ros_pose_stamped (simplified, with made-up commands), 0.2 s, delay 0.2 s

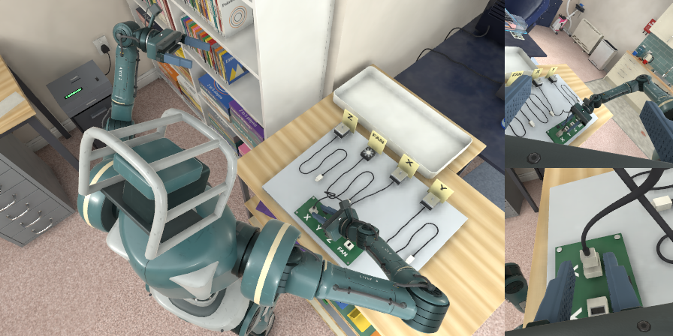R 351 -243 67, 34 76 -55, 91 -41 -2, 30. L 467 183 521, 8 -99 -12, -92 -12 37, 110. Base. Camera -134 -317 1236, 41 26 -87, 41 -91 -8
right_pose: {position: {x: 0.3509, y: -0.2432, z: 0.0668}, orientation: {x: -0.742, y: -0.475, z: -0.394, w: 0.262}}
right_gripper: {position: 0.0297}
left_pose: {position: {x: 0.4670, y: 0.1830, z: 0.5210}, orientation: {x: 0.636, y: -0.394, z: 0.394, w: 0.534}}
left_gripper: {position: 0.1100}
base: {forward: 0.0000, left: 0.0000, turn_left: 0.000}

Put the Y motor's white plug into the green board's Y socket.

right_pose: {position: {x: 0.3325, y: -0.2916, z: 0.0990}, orientation: {x: -0.804, y: -0.409, z: -0.303, w: 0.307}}
left_pose: {position: {x: 0.4670, y: 0.1828, z: 0.5207}, orientation: {x: 0.636, y: -0.394, z: 0.394, w: 0.534}}
